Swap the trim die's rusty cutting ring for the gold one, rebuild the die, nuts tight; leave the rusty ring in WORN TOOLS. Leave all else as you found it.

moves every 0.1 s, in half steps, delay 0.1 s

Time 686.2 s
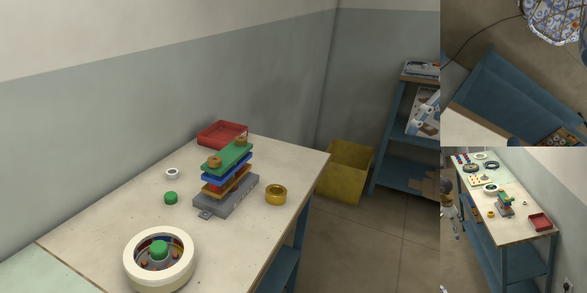C528 R628571400500600499463499407142t500418647i571541647m429541647e660481330

hold
B503500498
B510499494
B520498489
B529497484
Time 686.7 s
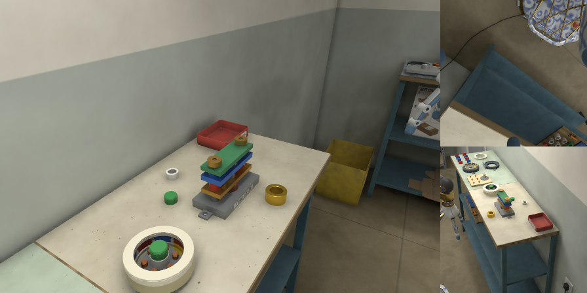C528 R626571402500600500462499408142t500418647i571541647m429541647e659481331

B536497480
B541496477
B543496475
B543495475
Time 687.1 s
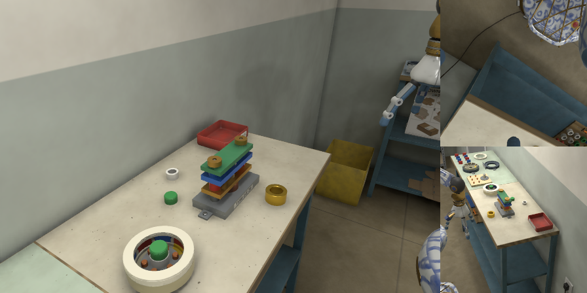C528 R617571412500600499456499410142t500418647i571541647m429541647e646481339

B541496476
B536496479
B529497483
B521498488
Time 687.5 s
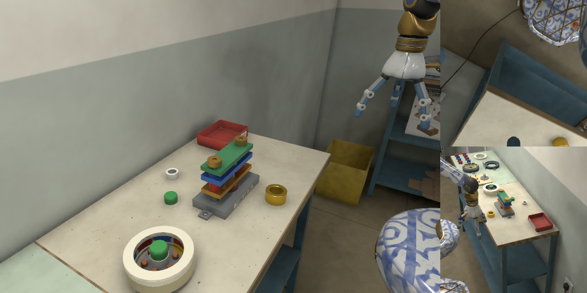C528 R608571424500600499450499413142t500418647i571541647m429541647e631481349

B511499494
hold
hold
hold
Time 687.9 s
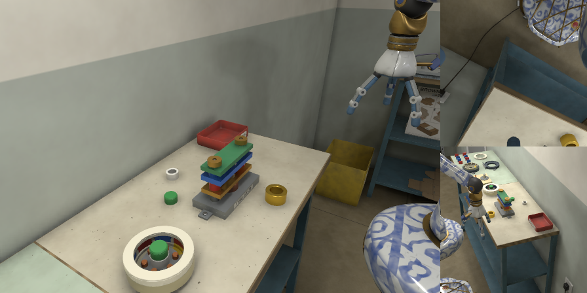C528 R606571427500600499449499414142t500418647i571541647m429541647e627481353

hold
hold
hold
R489500496500518500500t500505500i495497500m505497500
R475498494500538500500t500511500i491495500m509495500
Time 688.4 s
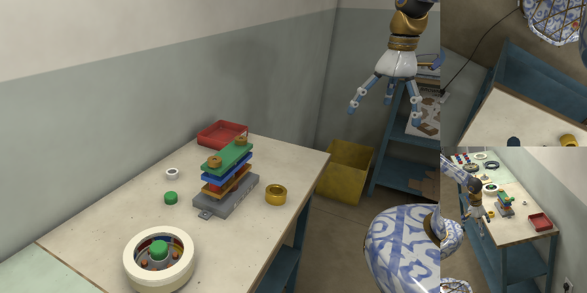C528 R606571427500600499449499414142t500418647i571541647m429541647e627481353

R457496491500560500500t500511500i490494500m510494500
R445496487500580500500t500509499i491495499m509495499
R438498484500592500500t500507500i491495500m509495500
R434498483500598500500t500505500i490495500m510495500
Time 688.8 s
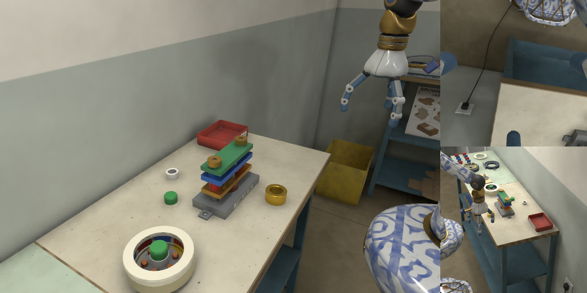C528 R598570425500600500418500443122t500431647i559534647m441534647e626481353

R434496483499598502500t500506500i490494500m510494500
R432496483501600503500t500507500i490494500m510494500
R432496483501600503500t500508500i490494500m510494500
R434496483499600502500t500508500i490494500m510494500
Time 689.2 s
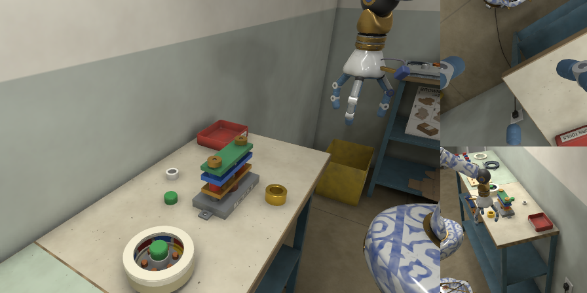C528 R583570420500600500401500514098t500439647i547528647m453527647e623481354

R433496485499602502500t500508500i490494500m510494500
R431496485499600502500t500508500i490494500m510494500
R432496483501600503500t500509500i489494500m511494500
R434496483501600503500t500511500i490494500m510494500
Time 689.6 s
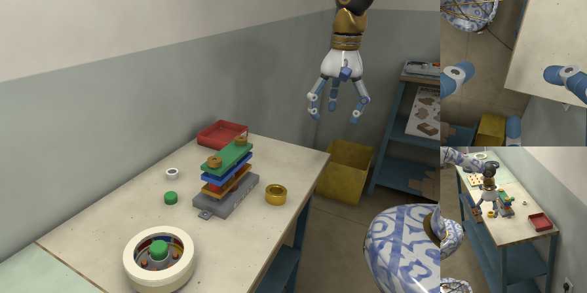C528 R568569417500600500437501577073t500449647i536521647m464521647e619481358

R434496483499600502500t500512500i495497500m505497500
R434496483499600502500t500512500i496498500m504498500
R434496483501600503500t500509500i499499500m501499500
R432496483501600503500t500509497i486492495m514492495
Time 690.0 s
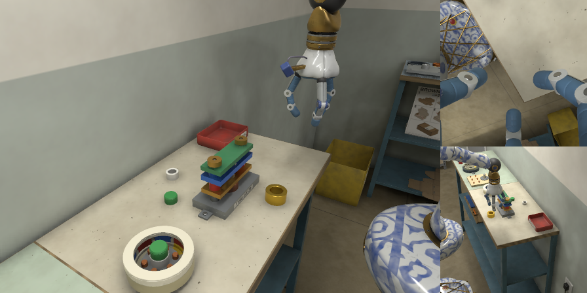C528 R554568413501600499506500600051t500463647i527516647m473516647e614482363

R432496483499602502500t500502500i499499500m501500500
R432496483499602502500t500504499i495497498m505497498
R434496483501600503500t500501501i506503502m494503502
R434498483501600503500
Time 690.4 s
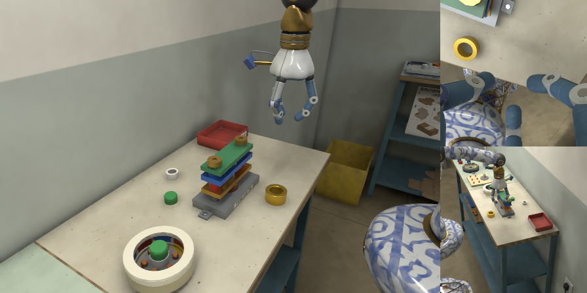C528 R539567409501600499573500568037t500470646i521512645m479512645e607484368

R434498483501600503500
R436496484499596502500
R451496489499572502500
R471498493500546500500
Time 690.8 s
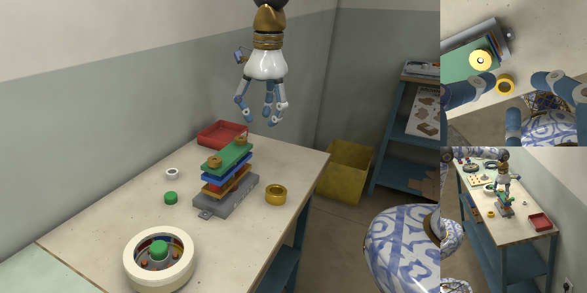C528 R525567405500600500600500502042t500471646i525514647m475514647e597487371

R481498494501532503500
R483500495499528502500e481504488
R482502496500528500500e463508463
R478502495500530500500e450512440
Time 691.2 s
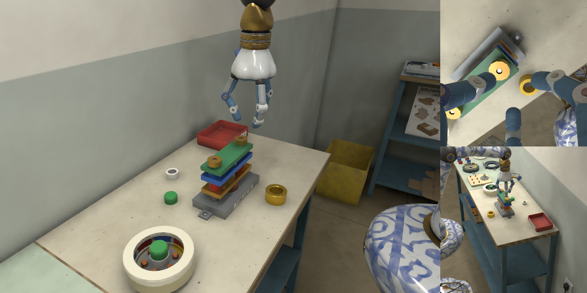C528 R520566403500600499596500473042t500471646i525514647m474514647e593488370

R479498493500534500500e441518427
R480494496502528501500e448520433
R488494498502514501500e472514462
hold
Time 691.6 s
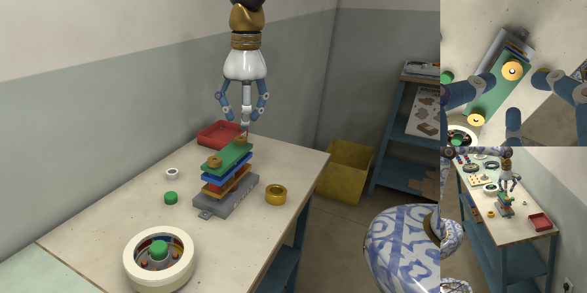C528 R515566402500600499588500452043t500471646i525514647m474514647e582492357

R503500503500502500500
hold
hold
R501512503
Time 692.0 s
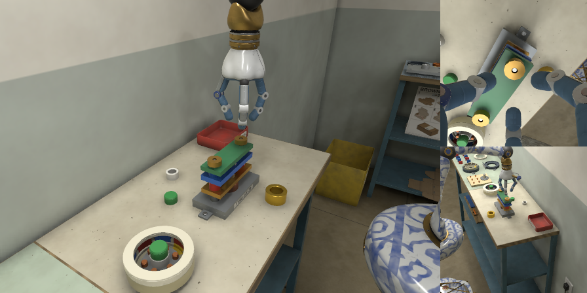C528 R515566402500600500587500450043t500471646i525514647m474514647e581492355

R501528504
R501540504
R501546504
R501542503
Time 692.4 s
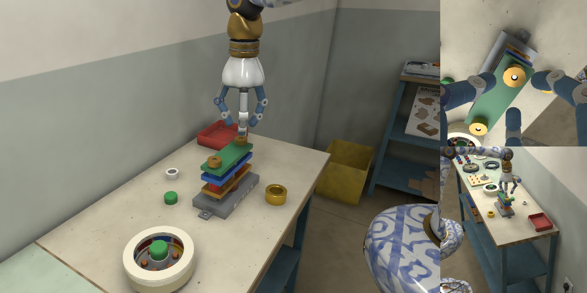C528 R515572403500600500587500450043t500471646i525514647m474514647e579493355

R502534501
R500524500
R500518500
hold
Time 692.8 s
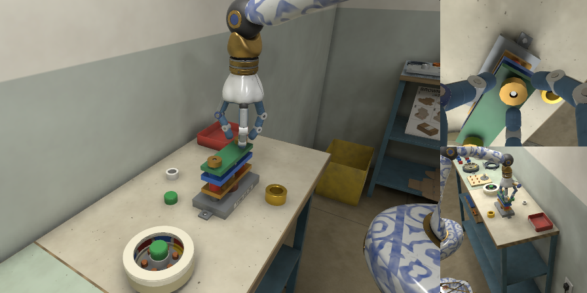C528 R515579403500600500587500450043t500471646i525514647m474514647e577494356

hold
hold
R499500502m500501501
R499496502t500502500i497499500m502500501
Rt500504500i495498500m504498500
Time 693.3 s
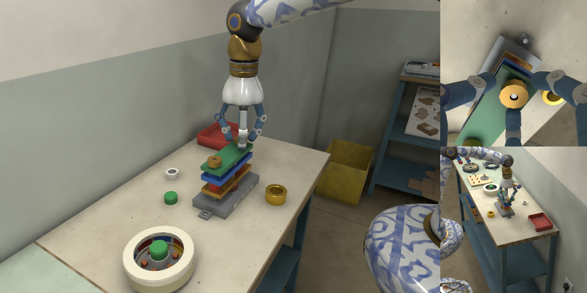C528 R515580403500600499587500450042t500471646i525514647m475514646e577495356

Rt500504500m505497500
Rt500504500i495497500m505497500
Rt500504500i496497500m504497500
Rt500504500m503498500
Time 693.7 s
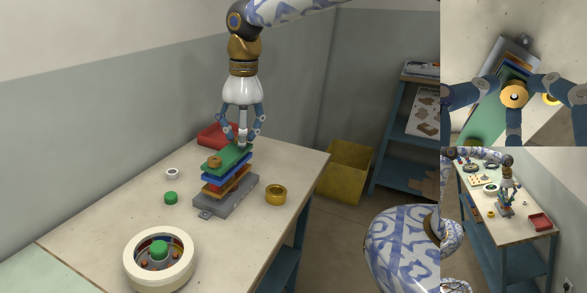C528 R515580403500600500587500450033t500475646i521512647m479512647e577495356

Rt500503499i495497498m506497498
Rt500512494i483490490m518490490
R500498500500496500500t500515492i478488486m522487486
R500498500502470501500m522487486
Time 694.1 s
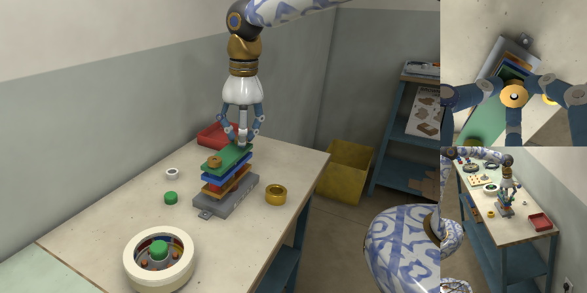C528 R515580403500600500587500450026t500480645i518510646m481511647e577495356

R500498500502440501500t500514493i478488487m523487486
R500496500500416500500t500518491i474485483m528486482
R500496500498398499500i476484483
R500496500500392500500t500519490i475483482m530487481
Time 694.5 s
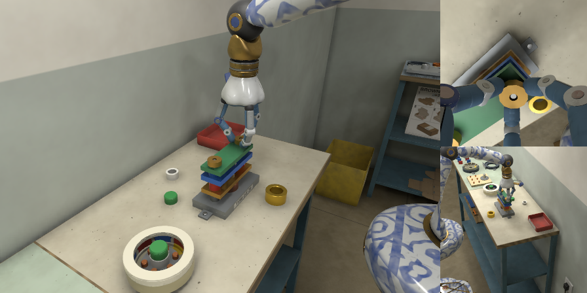C528 R515580403500600500599500488023t500481645i516511645m481509646e579494357

R500496500500388500500t500522488i472481479m533485478
R500496500500388500500t500524486i470480476m535484474
R500496500500388500500t500525485i468480474m536483473
R502496501500390500500i469480475
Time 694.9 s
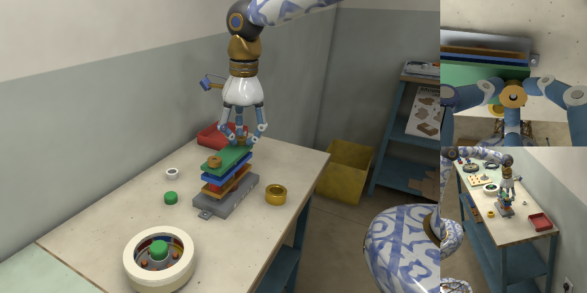C528 R515580403500600500577500564023t500481645i516510645m482509646e581493361

R501496503500388500500
R501496503501388498500
R499496502501388498500m535484474
R499496502500390500500
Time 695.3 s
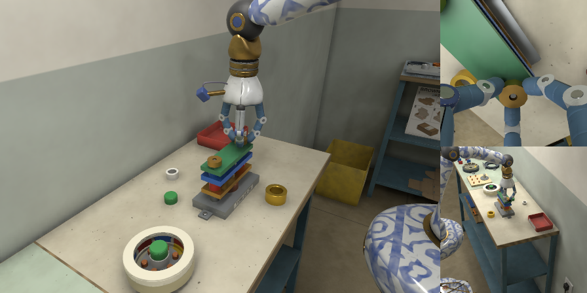C528 R515580403500600500504500600023t500481645i516509645m482509646e583492365

R501496503500390500500
R499496502500390500500
R499496502500390500500
R499496502500390500500
